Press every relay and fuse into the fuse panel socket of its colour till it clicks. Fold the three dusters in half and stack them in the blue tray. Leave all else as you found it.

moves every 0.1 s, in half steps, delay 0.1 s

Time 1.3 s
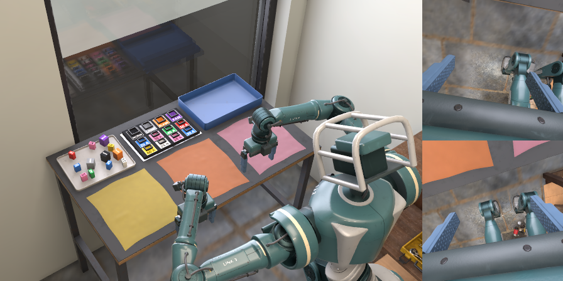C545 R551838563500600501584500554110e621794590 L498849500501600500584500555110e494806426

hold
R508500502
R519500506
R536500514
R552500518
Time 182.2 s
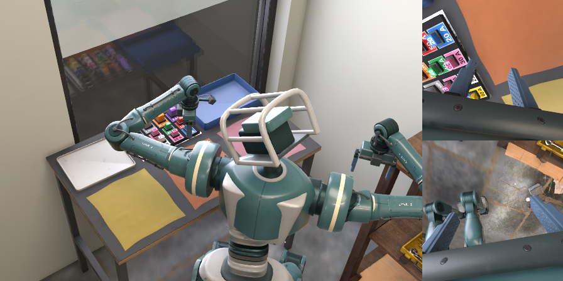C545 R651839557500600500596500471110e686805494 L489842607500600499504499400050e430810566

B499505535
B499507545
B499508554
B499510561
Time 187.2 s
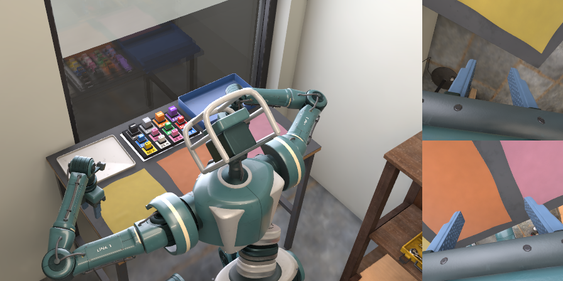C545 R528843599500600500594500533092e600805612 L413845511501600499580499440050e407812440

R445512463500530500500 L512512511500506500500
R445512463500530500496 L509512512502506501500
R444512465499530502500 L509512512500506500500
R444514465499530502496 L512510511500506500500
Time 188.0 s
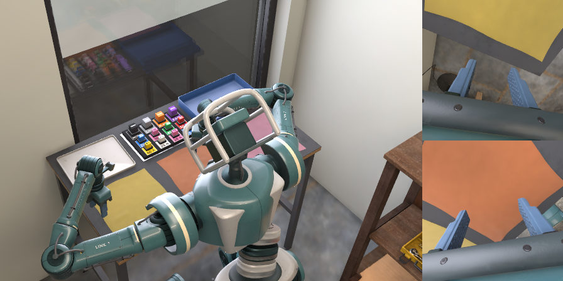C545 R504848583500600500600500491075e570804618 L417850516500600499574499433050e405815445

R445512463499530502500 L510512513500506500500
R445514463499530502496 L510512513500506500500
R444514465500530500500 L509510512502506501500
R445514463500530500496 L510510510502506501500
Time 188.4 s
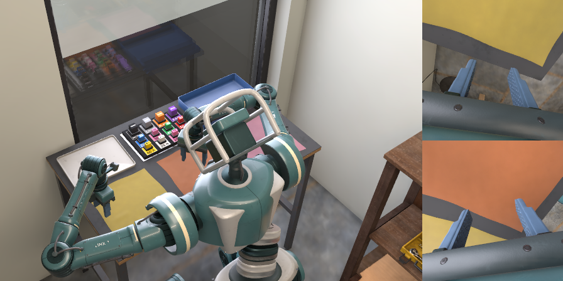C545 R493851576500600500595500469067e555804617 L419852519501600499571499430050e404817448

R443512462500528500500 L512510511500506500500
R445512463500528500495 L510512513500506500500
R444512465502530501500e438496476 L510512513500506500500
R444514465500530503496e442494474 L512512511500506500500
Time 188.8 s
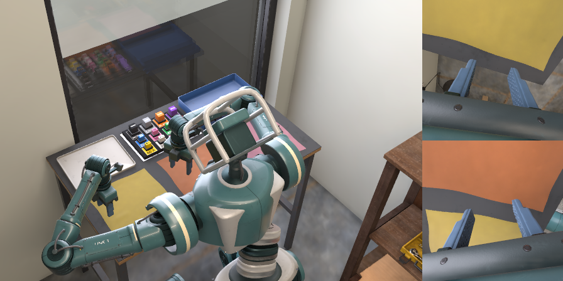C545 R481854568501600500586499449058e541805613 L421855521500600500568500427050e404818451

R443512462499530502500e440502470 L512510511500504500500
R445514463500528500497e443508469 L510510513500504500500
R450512467500526500500e450506470 L509510512500506500500
R456510472499522502500 L507510510
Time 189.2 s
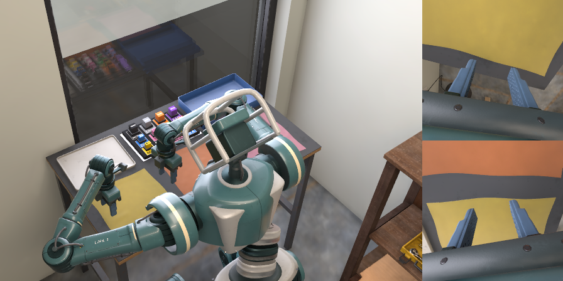C545 R469857560501600500573500432051e528805607 L424857524500600500565500424050e403820454

R468508479499518502500 L505508506500504500500
R476504485502512501500 L504502505
R488502493502506501500 L503502502
hold
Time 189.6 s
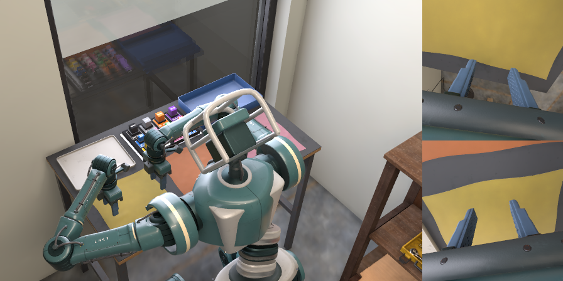C545 R462859555500600500563500423051e521806602 L425858525500600500563500422050e403821456

hold
hold
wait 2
L498500499
hold
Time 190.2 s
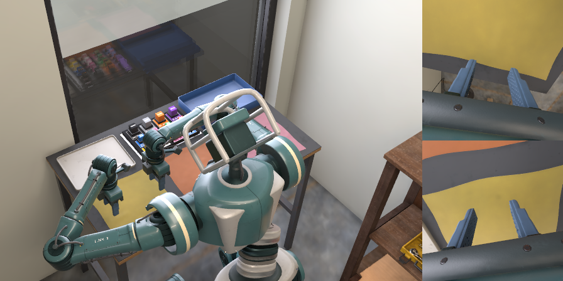C545 R461859555500600500563500422051e521805602 L425859526500600500563500422050e403821456

hold
hold
R500506500 L500504500
R500510500 L500510500
R500518500 L500516500
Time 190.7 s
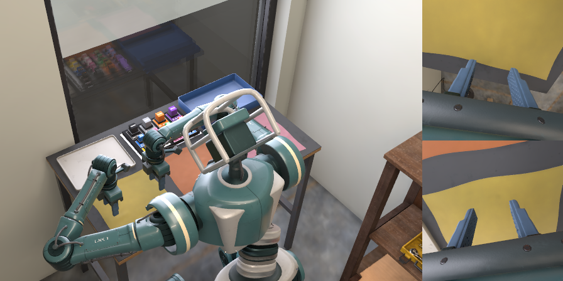C545 R461859555500600500563500422051e521806602 L425859525500600500563500422050e403821456

R500522500 L500522500
R500528500 L498526499
R501530498498500499500 L498530499
R500532500 L499532502
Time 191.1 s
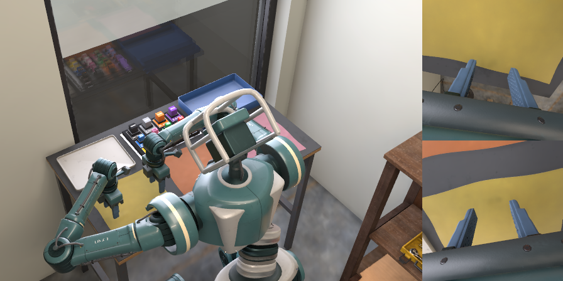C545 R461863555500600500563500422051e521808602 L425863525500600500563500422050e403823455

R500530500 L499530502
R500528500 L499526502
R500524500 L500524500
R500520500 L500520500
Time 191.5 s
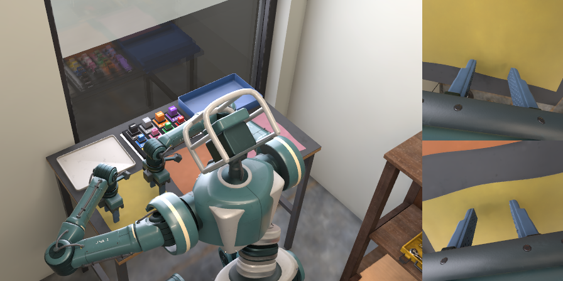C545 R461870555501600500563499422051e521811602 L425869526500600500563500422050e404824454

R500514500 L500514500
hold
hold
hold
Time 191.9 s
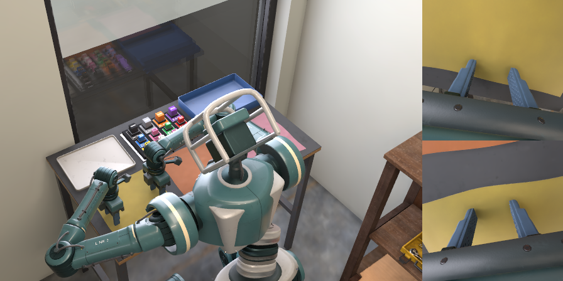C545 R461873555501600500563500422051e521813602 L425873525500600500563500422050e404825454

R500502500 L500500500
R500504500 L500504500
R500506500500502500500 L500506500
R500506500 L500506500
R500506500 L500506500
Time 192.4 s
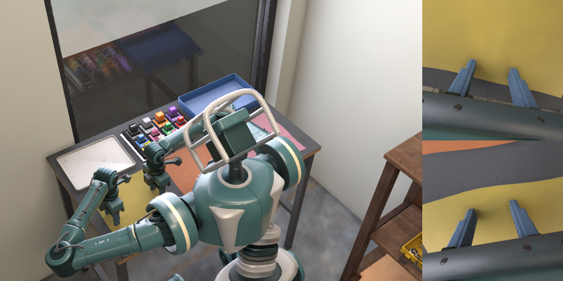C545 R461873555500600500563500422051e521813602 L425873525500600500563500422050e404825454

R500506500 L500506500
R500508500500500500497 L500506500
L500506500
L500506500
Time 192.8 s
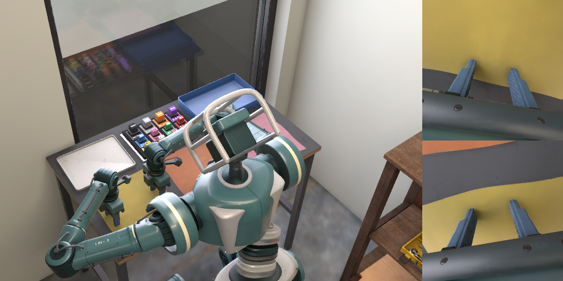C545 R461874555500600500562500422049e521813602 L425874525500600500563500422050e404826453

L500508500
R501506498
hold
hold
R500506500498498499496 L500506500502500501494
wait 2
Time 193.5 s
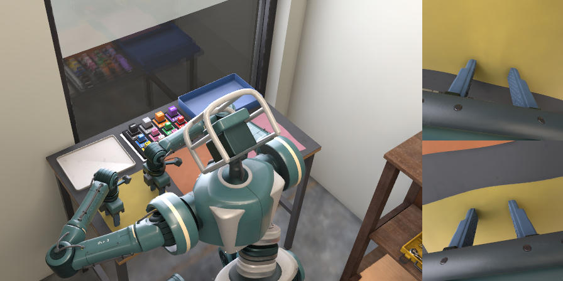C545 R461874555500600500563500422046e521813602 L425874525500600500563500422048e404826454

R501506498
R501506498498500499495 L498506503500500500496
L498504503
hold
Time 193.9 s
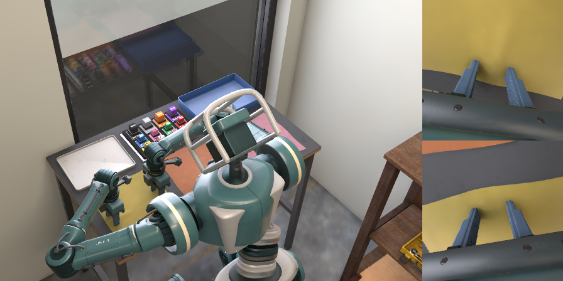C545 R461874555500600500563500422041e521813602 L425874525500600500563500422041e404826454

R501508498
R501508498500500500495 L497506500503500500495
R501506498
R503506500498500499500
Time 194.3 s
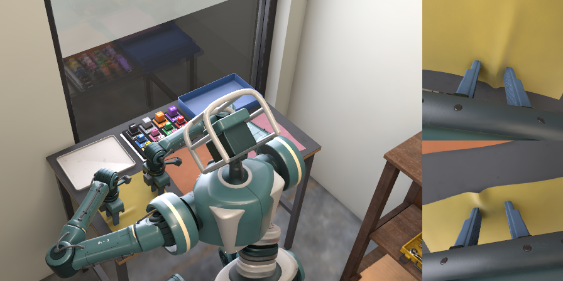C545 R461874555500600500563500422036e521813602 L425874525500600500563500422036e405826453

hold
R501506498498500499496 L497506500500500500496
R501508498
L499504502
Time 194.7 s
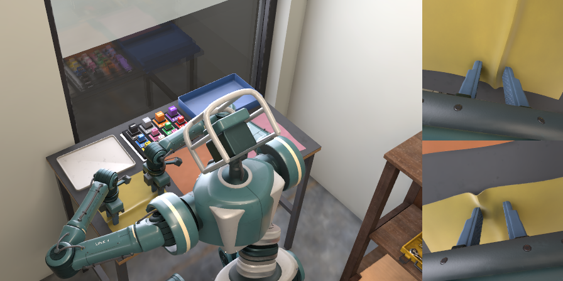C545 R461874555500600500563500422033e521814602 L425874525500600500563500422033e405826453

hold
R501506498498500499495 L499506502500500500495
hold
hold
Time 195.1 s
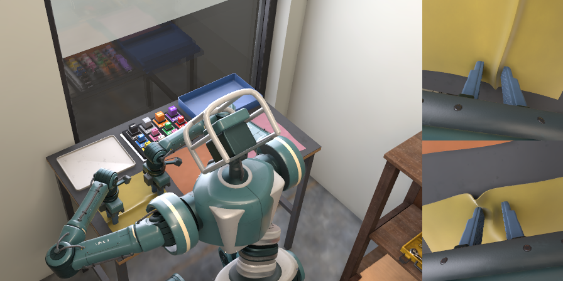C545 R461874555500600500562500422028e521814602 L425874526500600500563500422028e405826453

hold
R503508500500500500495 L500506500502500501496
hold
L498506499500500500500
R502506501500500497500
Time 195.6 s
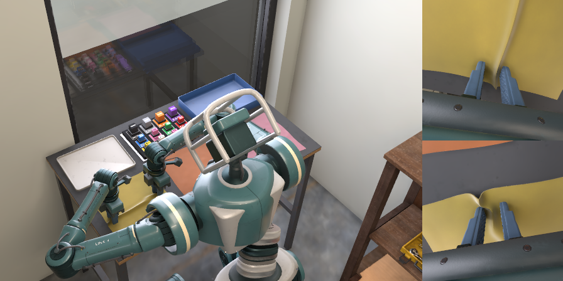C545 R461874555499600500562501422023e521814602 L425874525500600501563501422024e405826453

R500506500500500497496 L500506500500500500495
hold
R501508498
hold
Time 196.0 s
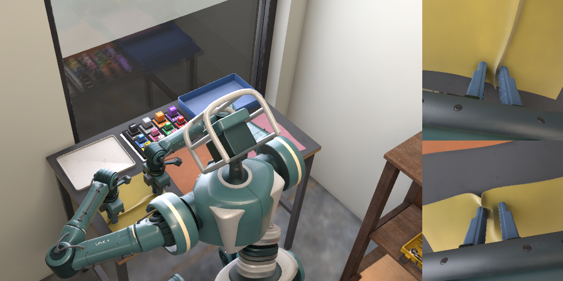C545 R461874555500600500562500422020e521813601 L425874525500600500563500422020e405826453

R501506498498500499495 L499504502500500500495
L499506502
hold
hold
R503508500500498500495 L497506500500500500496
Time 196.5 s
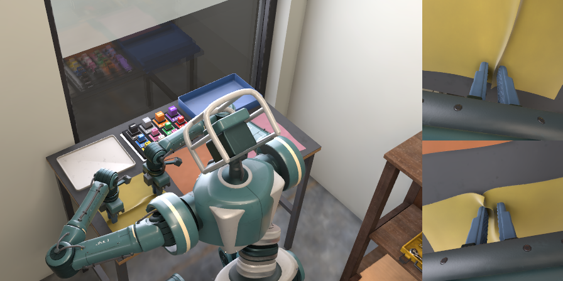C545 R461874555500600500562500422016e521814601 L425874525500600500563500422015e405826453

hold
hold
hold
R502506501498500499497 L498506499500500500496
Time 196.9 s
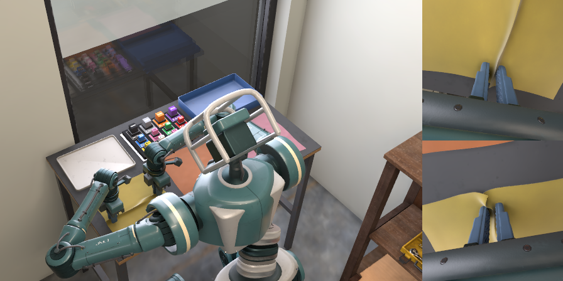C545 R461874555499600500563500422011e521813602 L425874525500600500563500422012e405826453

hold
R502508501
hold
R502508501501500498497 L499506502500500500497
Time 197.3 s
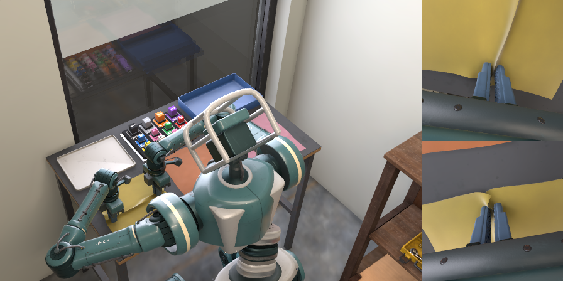C545 R461874555499600499563500422007e521814602 L425874525500600500563500422008e405826453

hold
R502506501500500497505 L496506502500500500504
hold
R500508500500502500495 L496504502502500501495
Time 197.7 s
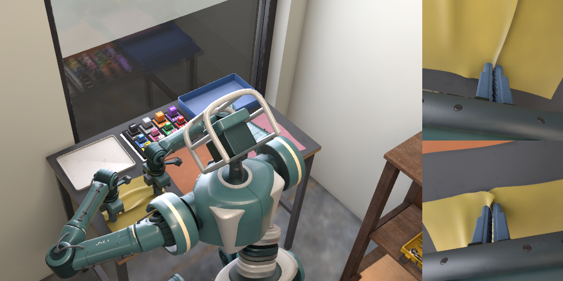C545 R461874555500600500563500422005e521813602 L425874525500600500562500422003e405826453

hold
L499506502
R502506501
hold
R502508501
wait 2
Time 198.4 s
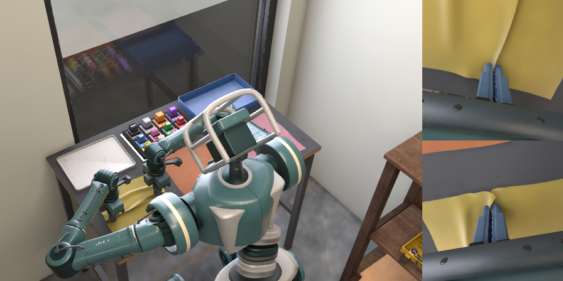C545 R461874555499600500562500422002e521813602 L425874525500600500562500422002e405826453

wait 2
R502502501 L497500500
R502496501 L497494500
R502486501 L499484502
R502474501 L500474500
R500468500 L500468500
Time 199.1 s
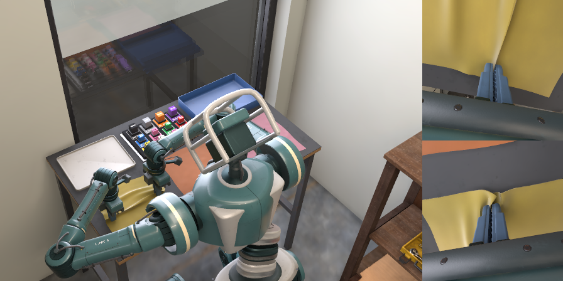C545 R462872555500600500562500422002e521813602 L425872526500600501563501422002e404825453

R500464500 L500464500
R500464500 L501464498
R500462500 L500464500
R500464500 L498464499
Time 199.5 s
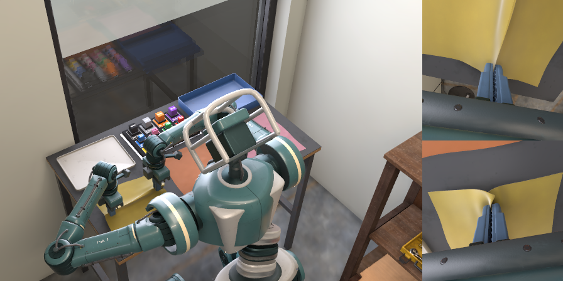C545 R461864555500600500562500422002e521809602 L425865525500600501562501422002e404823454

R500464500 L500462500
R500464500 L500464500
R500464500 L500464500
R500462500 L500464500e496484509
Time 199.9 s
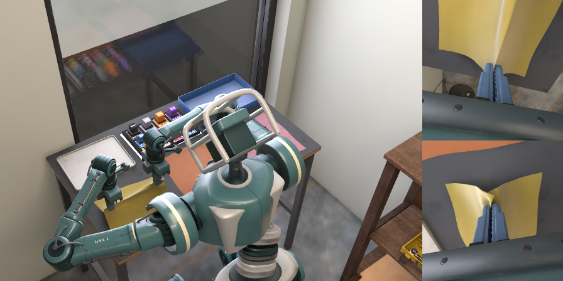C545 R461857555500600500562500422002e521805602 L425857526500600501563501422002e403821456

R500464500 L500464500e495472506
R500464500 L498464499e494468501
R500462500 L500464497e496472502
R500462500 L501464498e496476505
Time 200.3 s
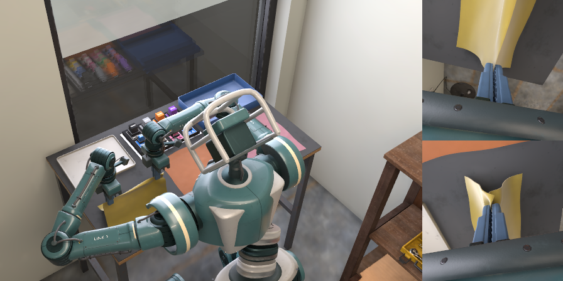C545 R461849555500600500562500422002e521801602 L425849526500600501562501422002e402816457

R500462500 L500464500e498474509
R500466500 L500464500e498472506
R500464500 L500464500e498470503
R500464500 L500464500e496470505
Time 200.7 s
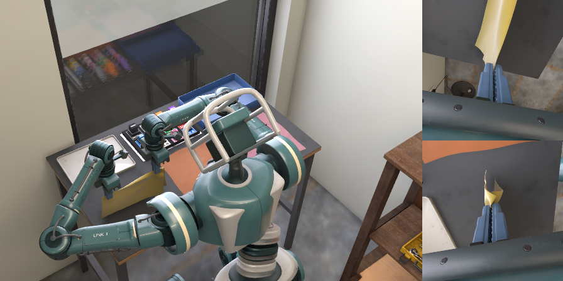C545 R461841555500600500562500422002e521797601 L425841526500600501563501422002e401811458

R500462500e500490497 L500462500e499470504
R500462500e499478494 L500462500e500470503
R500464500e503464492 L500464500e498472503
R500466500500498500500e505460494 L500468500e502476501
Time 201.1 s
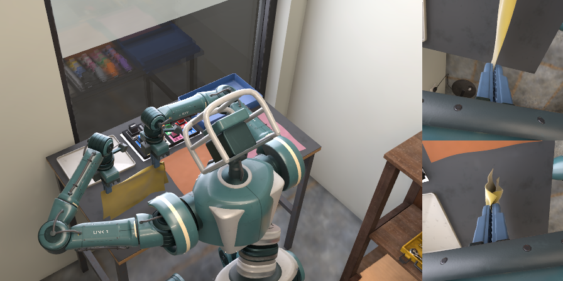C545 R461833555500600500562500422002e521793600 L425833526500600501563501422002e401805458

R500472500e505468494 L501472498e500478503
R500480500e504478495 L500478500e500482503
R500486500 L500484500e502484501
R500492500
